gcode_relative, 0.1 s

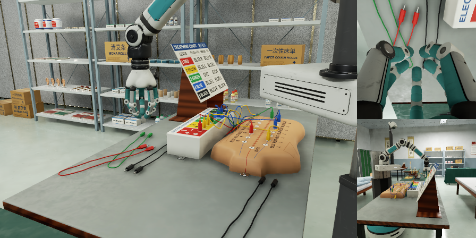R 495 447 150, 0 0 -100, -98 18 0, 26, tips 0 -21 146, 20 -6 147, 12 17 147, -12 17 146, -20 -6 147. Base. Camera -447 630 395, 91 -30 -27, -32 -95 -1

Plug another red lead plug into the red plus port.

G91 G1 X4.3 Y-2.4 Z-21.9 A0.0 B-0.1 C-10.0 S25.9
